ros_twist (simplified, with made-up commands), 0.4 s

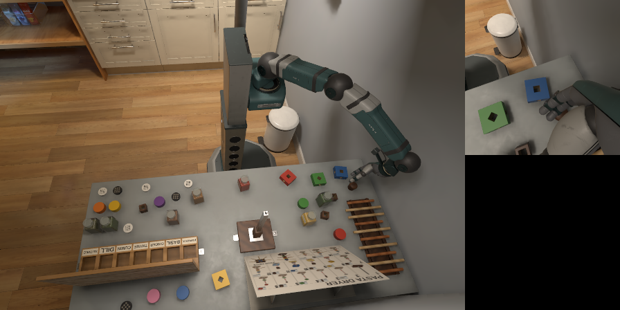R 365 -493 155, -67 -9 -74, 60 53 -60, 74, tips 15 2 125, 21 91 126, 4 91 125. Base. Camera -239 -894 1115, 9 50 -86, 99 -11 3

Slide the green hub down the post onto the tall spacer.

twist: {linear: {x: -0.023, y: 0.031, z: -0.046}, angular: {x: 0.38, y: -0.01, z: 0.55}}
gripper: {position: 0.074}
thumb: {thumb_x: 0.000, thumb_y: 0.000, thumb_z: 0.000}
index: {index_x: 0.000, index_y: 0.000, index_z: 0.000}
middle: {middle_x: 0.000, middle_y: 0.000, middle_z: 0.000}
cmd_vel: {linear: {x: 0.000, y: 0.000}, angular: {z: 0.000}}
